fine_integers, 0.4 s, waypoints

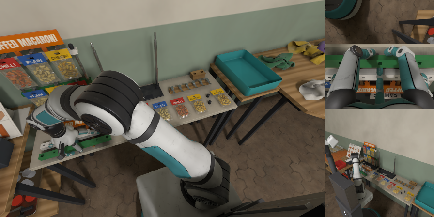R 426 468 35, 0 0 -100, 81 58 0, 99, tips 0 -30 147, 30 -10 147, 69 95 130, -14 20 147, -112 -36 129. Base. Camera 12 164 718, 58 -20 -79, -33 -94 0
42582,46761,3514,14342,27900,-35,9867,0,-3029,14679,2951,-953,14696,6884,9454,12965,-1442,2014,14671,-11165,-3641,12932,0,0,0

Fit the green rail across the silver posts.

42512,46785,3278,14356,27946,-92,9082,0,-3036,14678,2997,-988,14761,6863,9415,13021,-752,974,14814,-11295,-3696,12879,-27,51,1
